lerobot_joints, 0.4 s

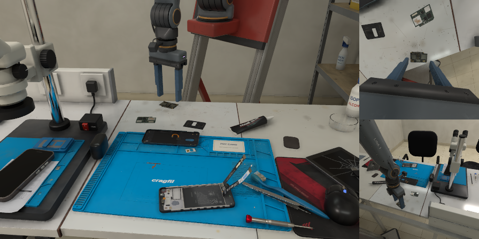R joints -19 25 141 -1 14 5, 384 117 36, -1 -1 -100, 26 -97 0, 72. Torso joints 613. Camera 945 882 452, -54 -69 -48, -78 63 -2
{"j1.pos": -19.4, "j2.pos": 25.2, "j3.pos": 140.8, "j4.pos": -0.7, "j5.pos": 14.4, "j6.pos": 5.1, "grip.pos": 56, "t1.pos": 613.5}

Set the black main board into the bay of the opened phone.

{"j1.pos": -19.6, "j2.pos": 27.1, "j3.pos": 140.9, "j4.pos": -0.7, "j5.pos": 12.4, "j6.pos": 5.4, "grip.pos": 56, "t1.pos": 613.5}
